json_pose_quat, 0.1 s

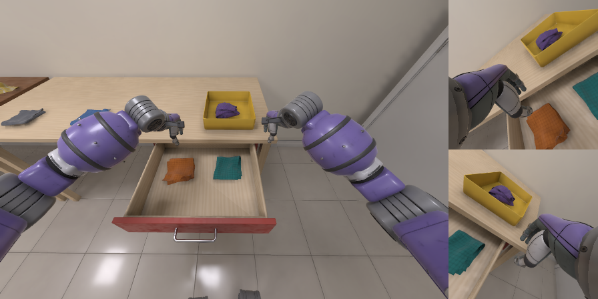R 607 -173 896, 7 0 -100, 100 0 7, 40, tips 15 19 124, 21 74 125, 4 74 125, -12 75 122. L 605 182 885, 7 0 -100, -100 0 -7, 40, tips 15 -19 124, 21 -74 126, 3 -74 126, -12 -75 121. Base. Head 0 48. Camera 172 -1 1291, 67 0 -74, 0 -100 0
{"right": {"position": [0.607, -0.173, 0.896], "rotation": [0.025, 0.705, 0.708, 0.026], "gripper": 0.040, "thumb": [0.015, 0.019, 0.124], "index": [0.021, 0.074, 0.125], "middle": [0.004, 0.074, 0.125], "ring": [-0.012, 0.075, 0.122]}, "left": {"position": [0.605, 0.182, 0.885], "rotation": [0.026, -0.707, 0.707, -0.023], "gripper": 0.040, "thumb": [0.015, -0.019, 0.124], "index": [0.021, -0.074, 0.126], "middle": [0.003, -0.074, 0.126], "ring": [-0.012, -0.075, 0.121]}, "base": [0.000, 0.000, 0.000], "head": [0.002, 0.837]}

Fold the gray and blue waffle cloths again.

{"right": {"position": [0.607, -0.172, 0.897], "gripper": 0.039, "thumb": [0.015, 0.020, 0.124], "middle": [0.004, 0.075, 0.125], "ring": [-0.012, 0.074, 0.122]}, "left": {"position": [0.605, 0.183, 0.885], "middle": [0.004, -0.074, 0.125]}, "base": [0.002, 0.004, 0.000]}
